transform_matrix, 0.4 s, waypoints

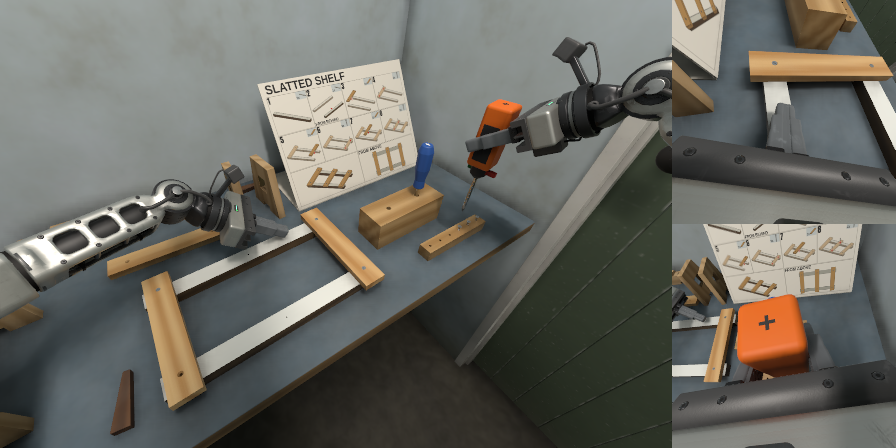R 569 -289 233, 63 52 -58, 63 -78 0, 42. L 557 84 45, 21 -79 -57, -97 -25 0, 0. Base. Camera 123 -5 457, 74 -5 -68, -6 -100 0
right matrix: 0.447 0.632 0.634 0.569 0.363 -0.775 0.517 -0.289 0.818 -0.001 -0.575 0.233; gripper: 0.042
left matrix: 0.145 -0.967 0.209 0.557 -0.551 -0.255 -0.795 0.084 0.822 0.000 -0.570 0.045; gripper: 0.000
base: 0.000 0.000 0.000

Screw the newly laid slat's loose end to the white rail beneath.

right matrix: 0.447 0.633 0.633 0.568 0.369 -0.774 0.514 -0.296 0.815 0.004 -0.579 0.199; gripper: 0.001
left matrix: 0.147 -0.967 0.207 0.557 -0.552 -0.254 -0.794 0.085 0.821 0.002 -0.571 0.033
